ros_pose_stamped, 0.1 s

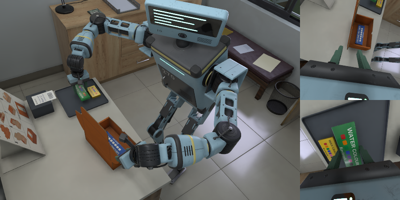R 478 -392 61, -1 1 -100, 99 -17 -1, 55. L 624 193 227, 1 -64 -77, -100 -1 0, 44. Base. Camera 955 610 1081, -52 -48 -71, -73 68 8
right_pose: {position: {x: 0.4777, y: -0.3921, z: 0.0609}, orientation: {x: -0.765, y: -0.644, z: 0.001, w: 0.006}}
right_gripper: {position: 0.0546}
left_pose: {position: {x: 0.6240, y: 0.1929, z: 0.2270}, orientation: {x: 0.667, y: -0.663, z: 0.242, w: 0.239}}
left_gripper: {position: 0.0439}
base: {forward: 0.0000, left: 0.0000, turn_left: 0.000}

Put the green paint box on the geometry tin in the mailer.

right_pose: {position: {x: 0.4839, y: -0.3796, z: 0.0649}, orientation: {x: -0.765, y: -0.644, z: 0.001, w: 0.005}}
right_gripper: {position: 0.0517}
left_pose: {position: {x: 0.6237, y: 0.1932, z: 0.2274}, orientation: {x: 0.667, y: -0.663, z: 0.242, w: 0.239}}
